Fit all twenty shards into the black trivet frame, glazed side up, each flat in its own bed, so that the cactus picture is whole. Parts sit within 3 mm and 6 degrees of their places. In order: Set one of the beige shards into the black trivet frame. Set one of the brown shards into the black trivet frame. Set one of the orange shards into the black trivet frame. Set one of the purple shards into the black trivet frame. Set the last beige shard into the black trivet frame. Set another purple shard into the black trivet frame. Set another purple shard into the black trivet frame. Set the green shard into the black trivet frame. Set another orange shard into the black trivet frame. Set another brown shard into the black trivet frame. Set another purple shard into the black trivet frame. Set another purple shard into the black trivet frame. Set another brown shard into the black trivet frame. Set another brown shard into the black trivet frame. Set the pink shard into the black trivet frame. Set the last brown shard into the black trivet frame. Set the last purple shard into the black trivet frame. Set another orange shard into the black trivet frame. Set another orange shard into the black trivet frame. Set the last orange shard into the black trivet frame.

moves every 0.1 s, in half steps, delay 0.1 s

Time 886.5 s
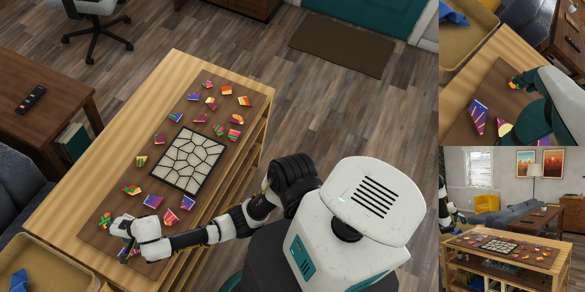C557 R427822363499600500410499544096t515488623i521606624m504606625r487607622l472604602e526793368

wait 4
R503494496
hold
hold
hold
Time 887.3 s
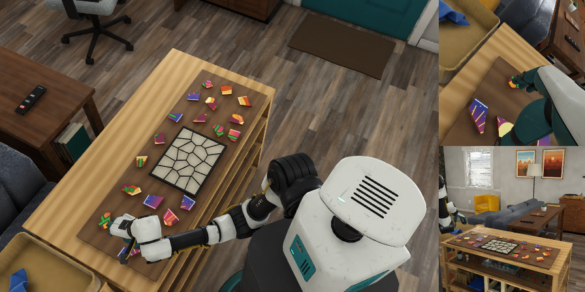C557 R428821363500600500411500545096t515488623i521606624m504606625r487607622l472604602e526793367

hold
Ri501500500r500494501l500499501
Ri502500500m501500500r500467498l502482507
Rm502500500r502439474l505451500
Ri502500500r502445453l507438474
Rr505470452l505458454
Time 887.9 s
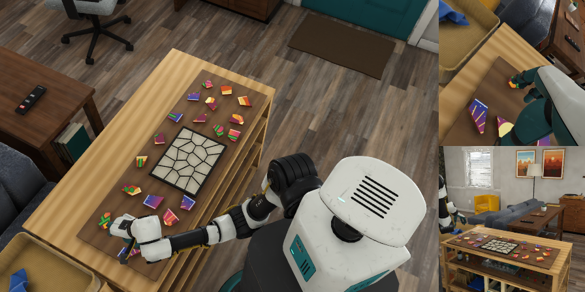C557 R428821363500600500411500545096t515488623i522605624m505606625r487584622l473593607e526793367

Rr502495472l503486461
Rr500499491l501499483
Rr500500495l501500494
R504500499500498500500t500510501i500486501m500489500l501500496
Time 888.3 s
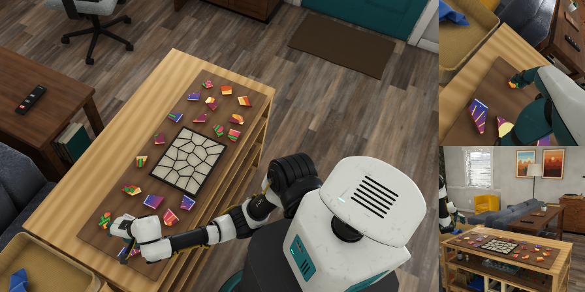C557 R428821363500600500411500545096t515488623i524605624m506606625r491540569l478539563e526793367

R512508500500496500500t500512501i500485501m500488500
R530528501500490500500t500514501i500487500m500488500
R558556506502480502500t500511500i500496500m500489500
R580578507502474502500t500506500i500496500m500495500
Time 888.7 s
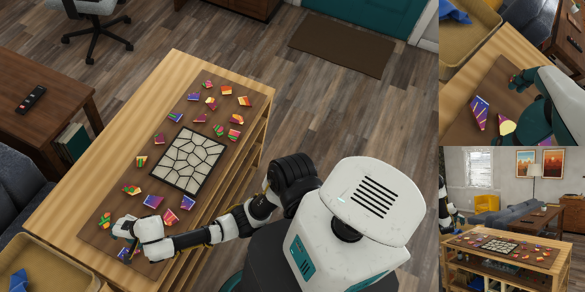C557 R430824363500600500409500542077t515500624i524590625m506595625r490540566l479539560e530794369

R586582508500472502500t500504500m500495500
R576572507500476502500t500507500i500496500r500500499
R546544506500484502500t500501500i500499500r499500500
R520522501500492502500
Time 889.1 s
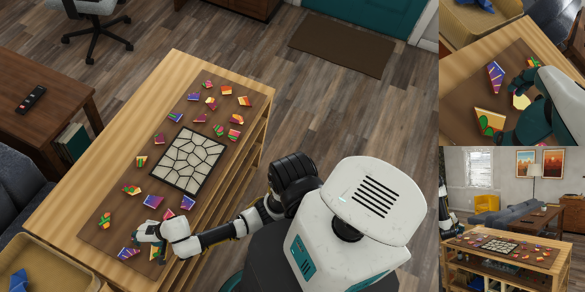C557 R445839365499600500403499525066t515506624i524587625m506588625r490540566l479539560e550795377

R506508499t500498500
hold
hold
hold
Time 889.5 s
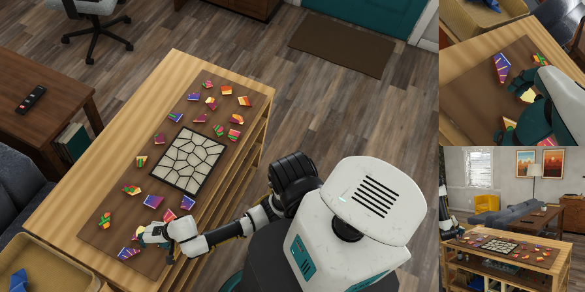C557 R450844365497600500402497520063t515508624i524586625m506587625r490540566l479539559e553795378

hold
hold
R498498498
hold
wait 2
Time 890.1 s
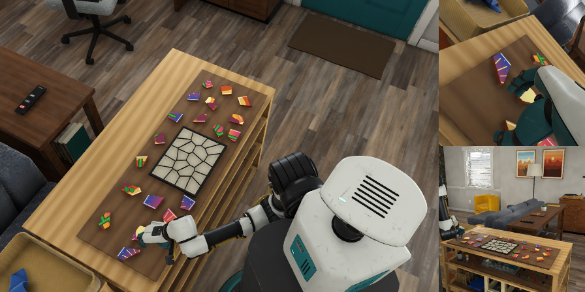C557 R449844365497600500402497520063t515508624i524586625m506587625r490540566l479539559e553795378

R504494503t500498500i500502500m500501500
R506492511500504500500
R517490529500510500500
R527490545500514500500
R532496552500518498500
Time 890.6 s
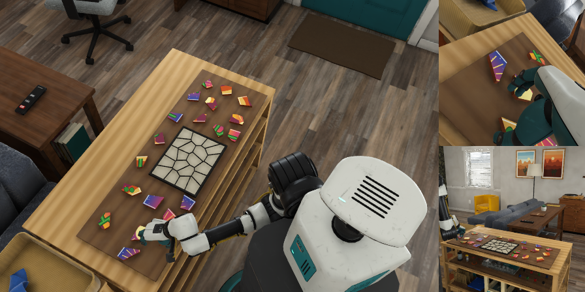C557 R451843368497600500403497524066t515506624i524588625m506587625r490540566l479539559e554794381

R529502547500518498500
R521506534502512500500
R511506518502506500500
hold
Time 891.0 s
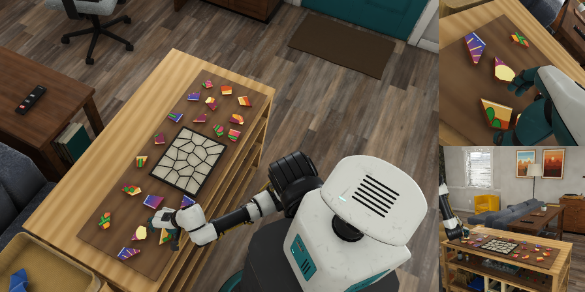C557 R457844379498600501406498534066t515506624i524588625m506587625r490540566l479539559e559791390

hold
R500498498
hold
hold
R498502498t500511500i499495500m500495499r500501499l500500499
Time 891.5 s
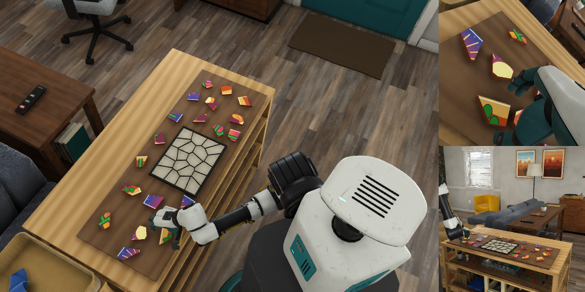C557 R457844379498600501406498535066t515506624i524588625m506587625r490540566l479539559e559791391

R498508498t500504500i500496500m500497500r500501500l500500501
R499516496t501515499i499492500m500492499r500500499l500500499
R499520494t500497500i501500500m501500501r500500501l500500501
R499516494t500496500i500501500
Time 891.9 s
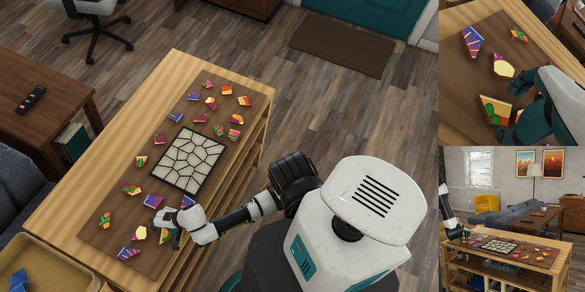C557 R457846379498600501406498535054t515513624i523583625m506583625r490540566l479539560e559791390

R498510498m500503500
R498504498i500501500
hold
hold
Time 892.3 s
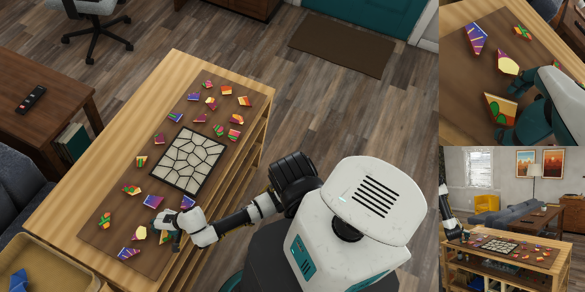C557 R457849379498600501406498535059t515510624i524584625m506584625r490540566l478539560e559792389

hold
R500500498
R500504498
R500506498
R498506498
R498506498
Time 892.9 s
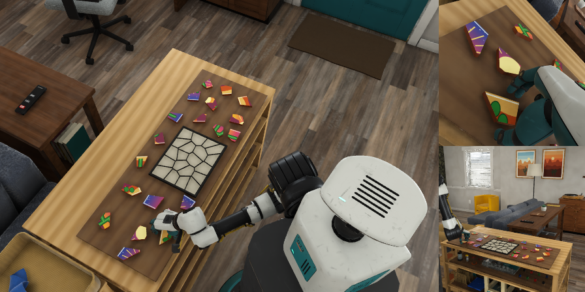C557 R457850379498600501406498535059t515510624i524584625m506584625r490540566l478539560e559792388

R500506498
R500506498
R500506498
R500498498
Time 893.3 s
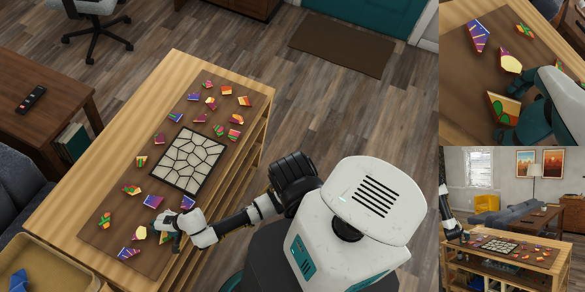C557 R457852379498600501406498535059t515509624i524584625m506584625r490540566l478539560e558792388

hold
hold
hold
hold
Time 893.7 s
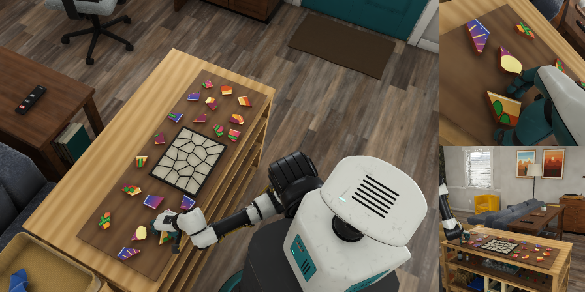C557 R457852379498600501406498535059t515509624i524584625m506584625r490540566l478539560e558792388

hold
R500496498t500505500i500495500m500495500
R500492498
Rt500505500i500495500m500495500
Rt500504500i500495500m500495500
Rt500504500i500495500
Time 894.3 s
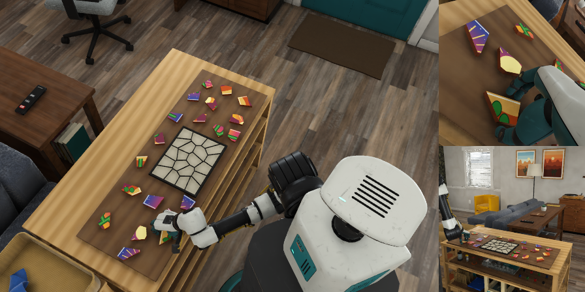C557 R457851379498600501406498535050t515514624i524579626m506579625r490540566l478539560e559792388

Rt500504500i500495500m500496500
Rt500504500i500495500m500496500
Rt500504500i500494500m500496500
Rt500499500i500494500m500501500
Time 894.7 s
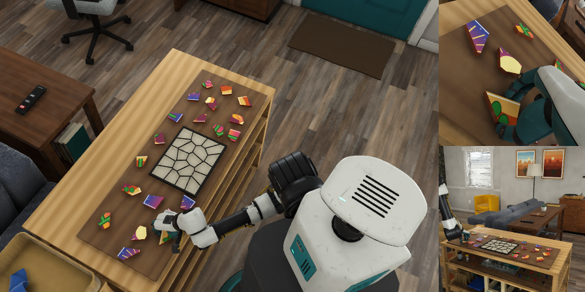C557 R457851379498600501406498535040t515518624i524573626m506575625r490540566l478539560e559792388

Rt500499500i500494500m500501500
Rt500503500i500499500m500499500l501500499
Rt501510498i500498499m500496499r500500498l501500498
Rt501515498i499497499m500494499r500500497l501500497
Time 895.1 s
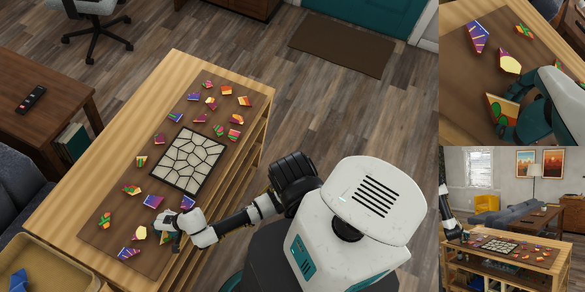C557 R457851379498600501406498535039t515517625i524568626m506575625r490540566l478539560e559792388

Ri499495499
Ri499493498m500494498r500500497l501500497
Rr500500497
Rl501500498
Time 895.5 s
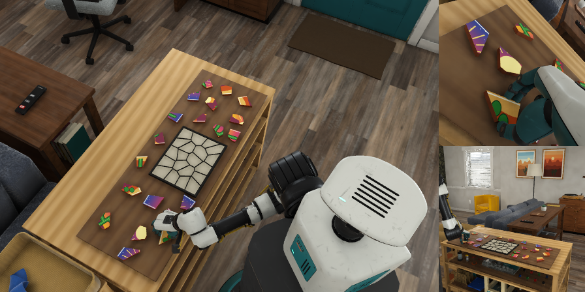C557 R457851379498600501406498535036t515521624i524570626m506574625r490540563l479539557e559792388

R500490498m500494499r500500497l500500498
R500478498
R500460498500498500500r500501497l500500498
R499444496500492500500
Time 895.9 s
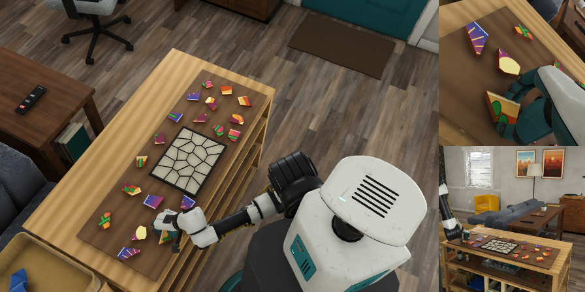C557 R457850379498600501406498535036t515520625i524569625m506573625r490540560l479539554e559792388

R500446490500478500500m500495499r500501498l500501498
R501458482500460500500
R502478478500440500500
R504490474500424500500r500501499l500501499
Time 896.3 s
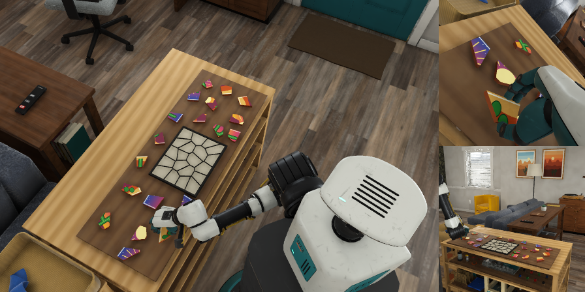C557 R457840378498600501403498524036t515520625i524569625m506573625r490541558l479540552e559789395

R506496477500418500500
R507496483500416500500
R510496489498418500500r499501499l500501500
R511498496498422500500
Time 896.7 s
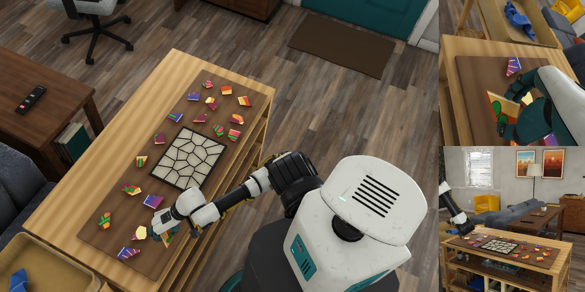C557 R459838373498600500407498462036t515520625i524569625m506573625r490542557l478541551e556782410

R514498502498424500500
R514498511498426498500
R515496517500432498500
R516496523500434500500
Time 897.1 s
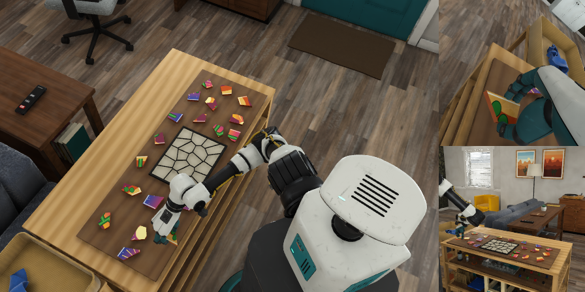C557 R462839373499600499442498419036t515520625i524569625m506573625r489542556l478542551e545769425

R519498530498436500500
R520498536498440498500
R523496542500444498500
R526496551500446500500
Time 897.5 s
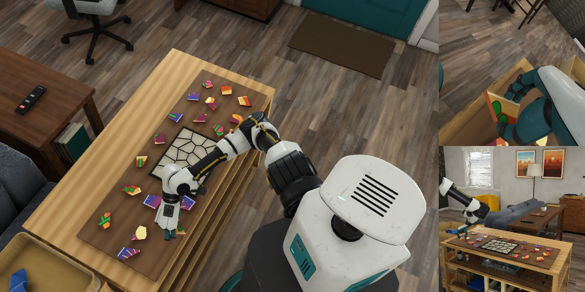C557 R466838379499600498485498401036t515520625i524569625m506573625r489542556l478542551e535760431

R527496557500448500500
R530496564500450498500
R531498570500454498500
R534498577500458498500
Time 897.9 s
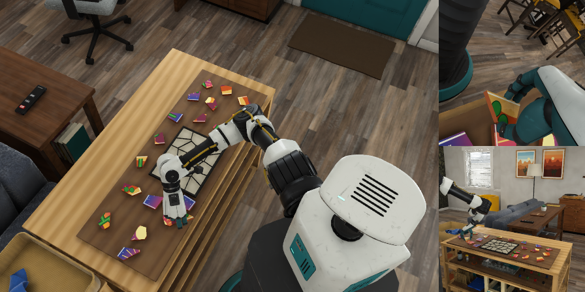C557 R472838392500600498524498403036t515520625i524569625m506573625r489542556l478542551e531754434

R536498585500460498500
R538496589502464498500
R539496594502468500500
R542496602500470500500
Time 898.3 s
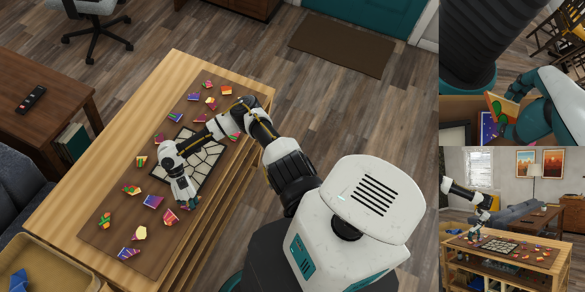C557 R479838409501600498551497414036t515520625i524569625m506573625r489542556l478542551e528746438

R543496609500472498500
R544496613502474498500
R546498621502478500500
R546500623502482500500
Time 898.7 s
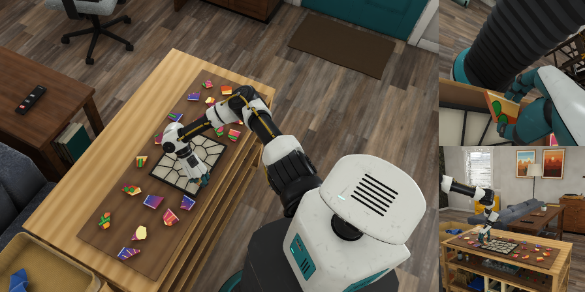C557 R488839433501600498568497427036t515520625i524569625m506573625r489542556l478542551e527739440

R542510611502486500500
R536522589502490500500
R525522555500494498500
R514516525
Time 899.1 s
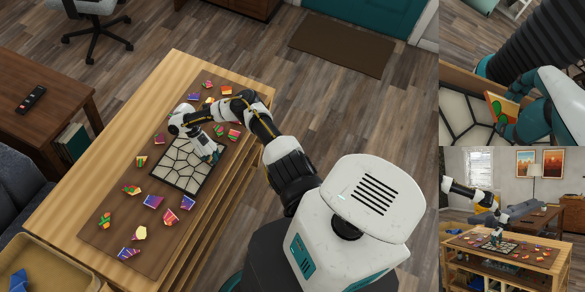C557 R496841456501600498575498434036t515520625i524569625m506573625r489542556l478542551e528745438

R503506505
R501500496
hold
hold
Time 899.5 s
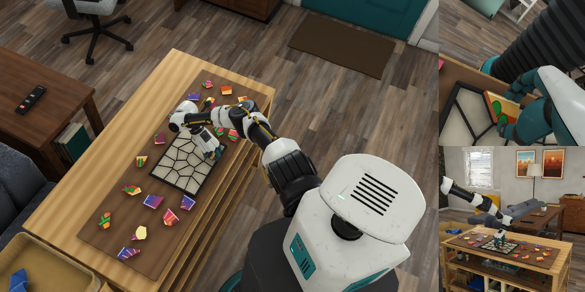C557 R498844462502600498576497435036t515520625i524569625m506573625r489542556l478542551e527751435

R501494496502500500500
hold
R501496494
R500498488500500502500
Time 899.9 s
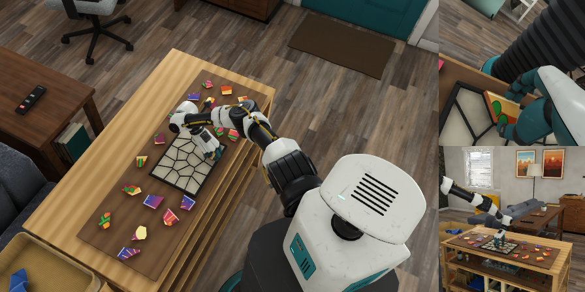C557 R498844462502600498576498435036t515520625i524569625m506573625r489542556l478542551e527751435

R501502484499500504500
R501506484499500504500
R500510486
R500512490500500502500
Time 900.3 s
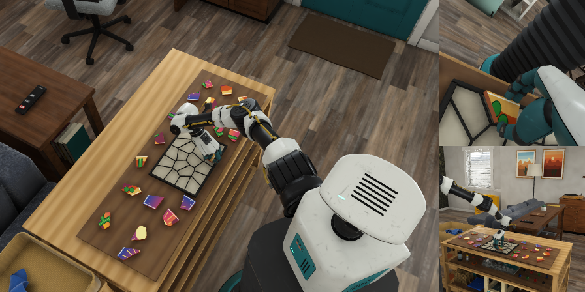C557 R498846460500600498576499435036t515520625i524569625m506573625r489542556l478542551e529751436

R501510494
R501506496
hold
hold
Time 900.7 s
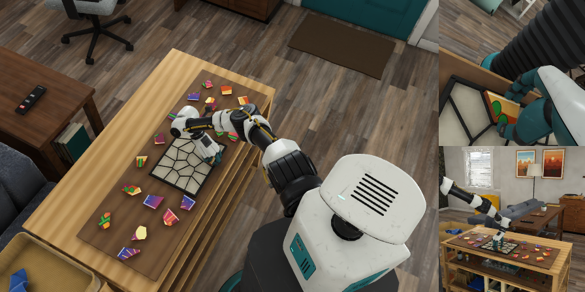C557 R498849459499600498576499435036t515520625i524569625m506573625r489542556l478542551e528754433

hold
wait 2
R501494494
R501492494500500500500
hold
